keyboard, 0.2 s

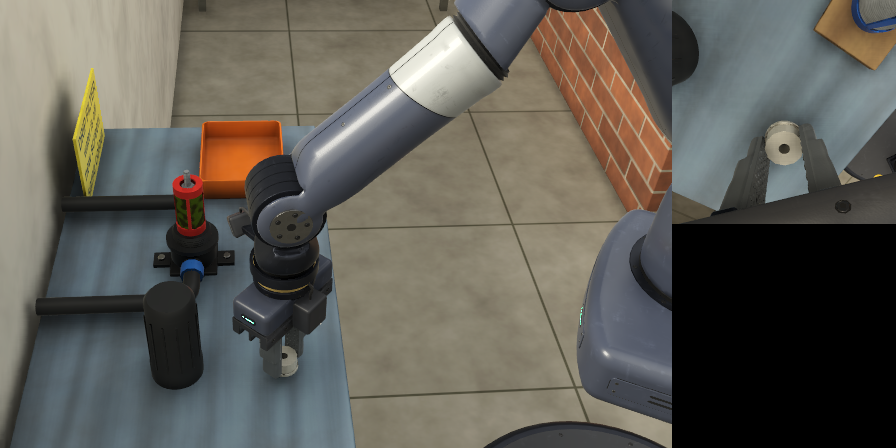R -27 719 608, 0 100 0, 59 0 81, 28. Camera 1569, 3 65 76, 100 -4 0

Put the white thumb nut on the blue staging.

> a1 f9 x28
